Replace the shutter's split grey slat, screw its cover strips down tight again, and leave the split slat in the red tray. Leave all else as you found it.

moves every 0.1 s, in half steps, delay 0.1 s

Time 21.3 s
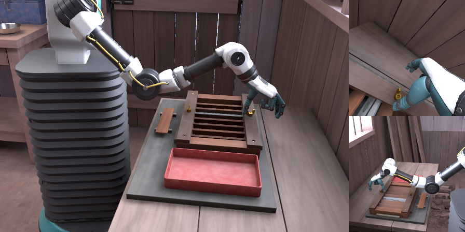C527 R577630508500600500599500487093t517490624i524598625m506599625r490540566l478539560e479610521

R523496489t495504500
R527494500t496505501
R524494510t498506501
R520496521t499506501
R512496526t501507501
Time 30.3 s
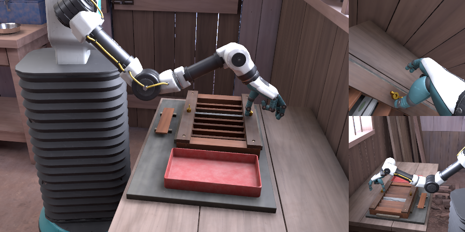C527 R576630507500600500599500488083t515498625i524595626m506596625r490540566l478539560e479610520

R461494517500494500500t500504500i500496500m500495500
R463494516500494500500t500504500i500496500m500495500
R470496513t500504500i500496500m500495500
R481496510t500504500i500496500m500495500
R490496506500498500500t500504500i500496500m500495500
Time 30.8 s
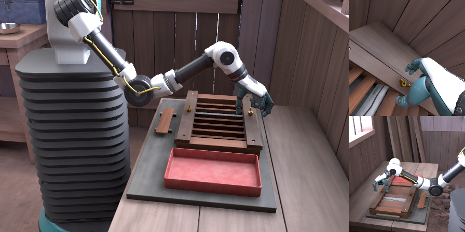C527 R568630510500600500600500492070t515504625i524589626m506588625r490540566l478539560e473615519

Rt500504500i500496500m500495500
Rt500504500i500496500m500495500
Rt500504500i500495500m500495500
Rt500504500i500495500m500495500
Rt500504500i500495500m500495500
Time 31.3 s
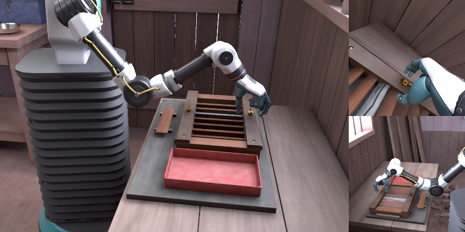C527 R568630510500600500600500493056t515510625i524582626m506580625r490540566l478539560e472616519

Rt500504500i500495500m500495500
Rt499504500i500495500m500495500
Rt499504500i500495500m500495500
Rt500504500i500494500m500495500
Rt500505500i500494500m500495500
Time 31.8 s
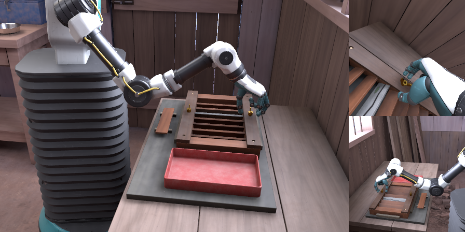C527 R568630510500600500600500493042t515516625i524574626m506572625r490540566l478539560e472616519

Rt500505500i500494500m500495500
Rt500505500i500494500m501495500
Rt500505500i500494500m501495500
Rt500505500i500494500m500495500
Rt500505500i500494500m500495500
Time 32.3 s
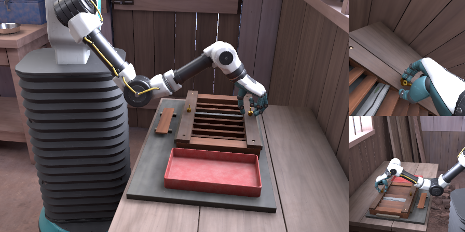C527 R568630510500600500600500493026t515523625i524564626m507564625r490540566l478539560e472616519

Rt500506500i500494500m500495500
Rt500506500i500494500m500495500
Rt500506500i500494500m500494500
Rt500506500i500497500m500494500
Rt500506499i499499499m500500499
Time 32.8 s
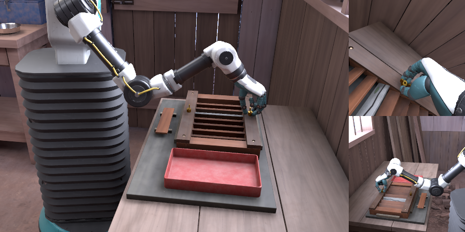C527 R568629510500600500600500493010t515532625i524557626m507557626r490540566l478539560e472616519

Rt500503499i499496499m500497499
Rt500506498i499493498m499495498r500500499l500500499
Rt501510497i499491497m499492497r500500497l501500497
Rt501512496i498491497m499492496
R498496501r500500497l501501497
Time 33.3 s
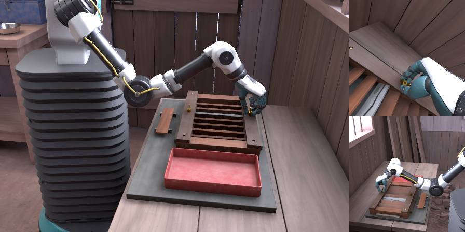C527 R568630510500600500600500493007t515534624i525555626m506555626r490540564l479539558e472616519

R498494501r500500497l501501497
R498490501500498500500m500494497r500500497
R498488501r500500497l500500498
R498486501500496500500
R498486501r500501497l500500498
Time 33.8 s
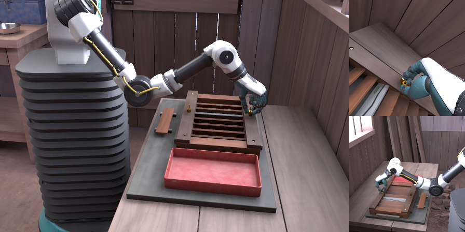C527 R568629510500600500600500494006t515534624i524555626m506555625r491540560l479540554e472615519

R498484501500496500500t500509497m500495498l500501498
Rt500508498i498493498m500496499
R500492502r499501499l500501499
Ri499494498l500501499
Rr499501499
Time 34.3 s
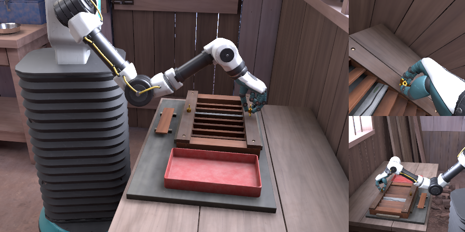C527 R568627510500600500600500497007t515533624i524554626m506555626r490541557l479541552e473615518

hold
R496496499t501511497m500496498r500502499
R484496488
R472496471498502500500
R456496451498504500500
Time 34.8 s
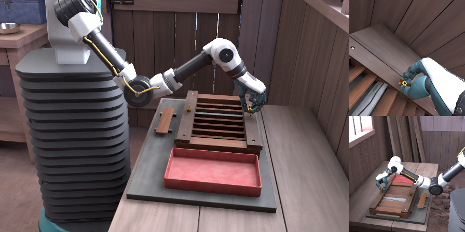C527 R566627509500600500600500496007t515533624i525554626m507555626r490543556l478542551e473615517

R443496437500504500500
R437496429500504500500
R435496427500504500500
R435496427500506500500
R435496429
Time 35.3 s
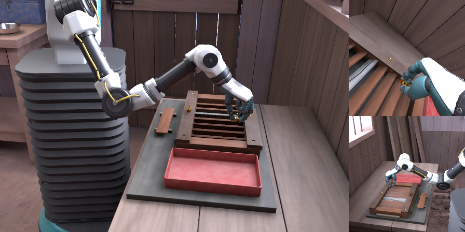C527 R552627492500600499600500493007t515533624i525554626m507555626r490543556l478542551e459617497

R438496432500504500500
R440496432500504500500t501511497i498493498
R446504440500506500500
R453512448i498493497m499495497
R467520467
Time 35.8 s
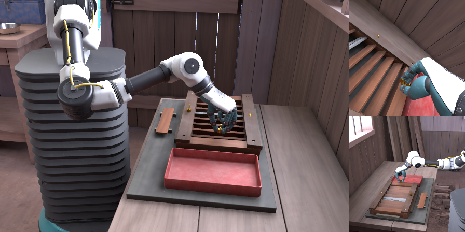C527 R537628475500600499599500488007t515533624i525554626m507555626r490543556l478542551e436598464

R485522486
R498522500t502512496
R501518502
R500508502m500496498
R498500500500500500500t501512497
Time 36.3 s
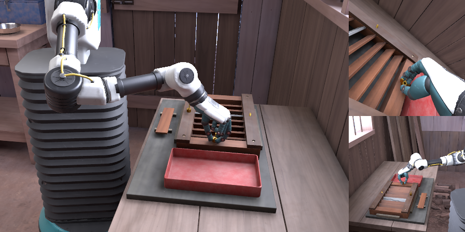C527 R534634472500600499599500488006t515534624i525554626m506554625r490543556l478542551e430589458

hold
R500498502
hold
hold
Rt501509497i498495498m500497498
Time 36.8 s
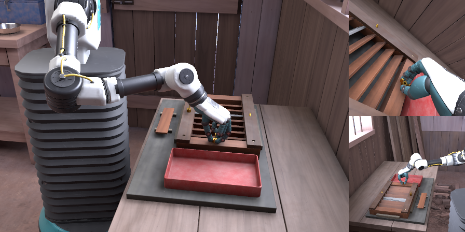C527 R534634472500600500599500488006t515533625i525554626m506555625r490543556l478542551e430589458

R500496502t500503500i499498500m500499500
Rt500499500i500501500m500501500
R500492502t500497500i500503500m500503500
R500480502t500495500i501509501m500506500
R498466508t500483499i500521499m500520499r500500503l500499504
